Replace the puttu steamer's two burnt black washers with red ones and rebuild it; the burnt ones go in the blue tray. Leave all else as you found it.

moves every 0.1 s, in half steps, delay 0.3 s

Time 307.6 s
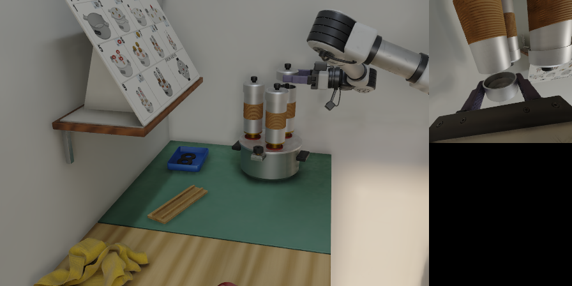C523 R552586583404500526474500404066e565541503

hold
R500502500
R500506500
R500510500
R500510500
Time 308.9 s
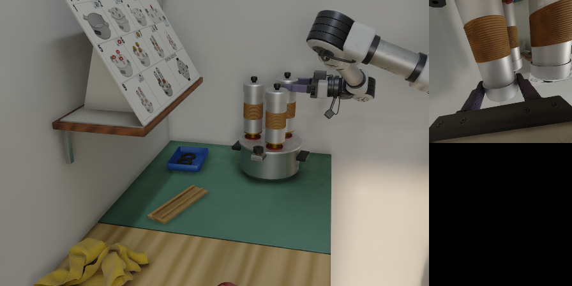C523 R552591583404500527473500404066e566540506

R502508499
hold
hold
hold
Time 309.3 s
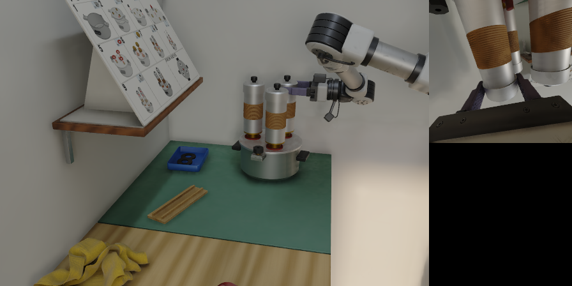C523 R552593583404500526474500404066e565541507

R500500500
hold
hold
hold
R500500500500500500514
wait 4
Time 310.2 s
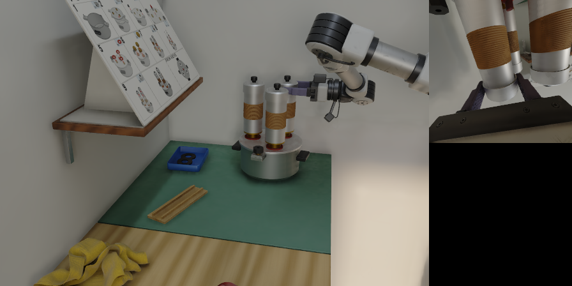C523 R552593582404500527473500404066e565541507

hold
hold
R504480500
R508454498
R518436491498502492500
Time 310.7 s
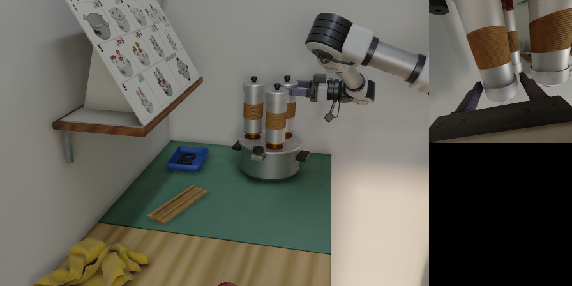C523 R552593582404500527473500404080e565541507

R525434484492502479500
R539438475486504462500e510454424
R550446470482504449500e492496413
R556452464481506441500e484522415
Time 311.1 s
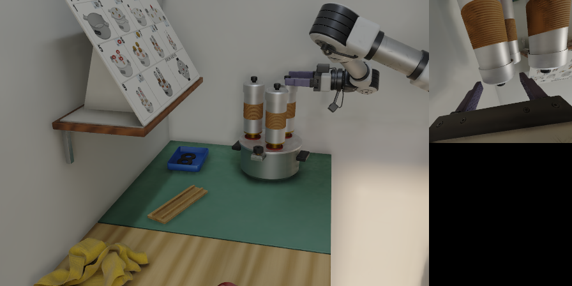C523 R555582581404507527473500404080e567533500

R557454462480508439500e486528429
R551458467481508447500
R543466473487508458500e501500464
R526480485492504473500e503492479
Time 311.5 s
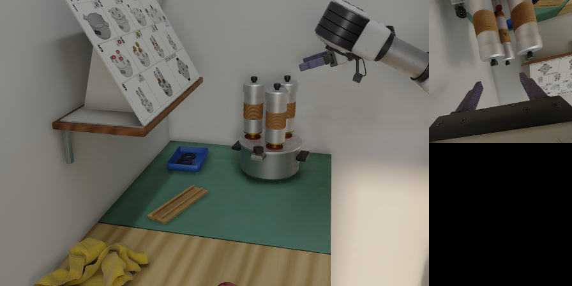C523 R566571574416546527469499405080e566534484

R510492493e505492491
hold
hold
hold
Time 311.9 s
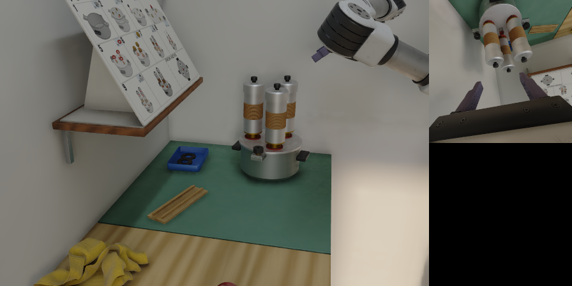C523 R572566570428564527465500406080e566533479

hold
hold
hold
hold
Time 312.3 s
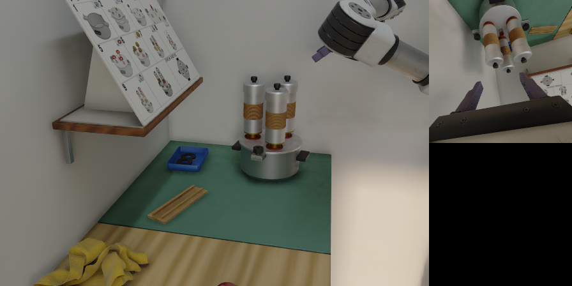C523 R572566570428564526465500406080e566533479

hold
hold
hold
hold
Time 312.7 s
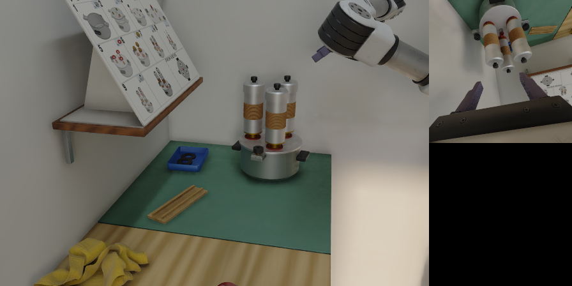C523 R572567570428564526465500406080e566533479

done
